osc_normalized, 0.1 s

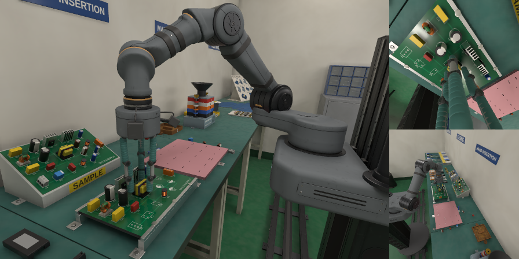R 460 256 54, 0 -1 -100, 100 1 0, 37. Base. Camera 152 669 353, 36 -89 -28, -92 -39 5

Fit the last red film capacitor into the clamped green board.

[0.001, -0.003, 0.047, 0.000, 0.000, 0.000, 0.43, 0.000, 0.000, 0.000]
